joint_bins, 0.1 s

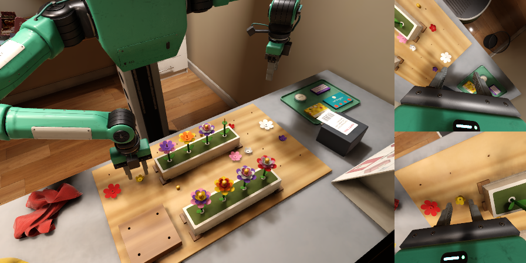R joints 81 51 -103 119 -105 76 -100, 471 -215 50, -1 0 -100, 16 99 -1, 40. L joints 99 76 -98 130 93 -89 88, 424 349 206, 0 0 -100, -57 82 0, 65. Torso joints 642. Base. Camera 1005 -261 709, -64 32 -70, 49 87 -5

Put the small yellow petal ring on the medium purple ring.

126 127 127 127 126 126 129 94 128 128 128 128 128 128 128 151 128 128 128 128
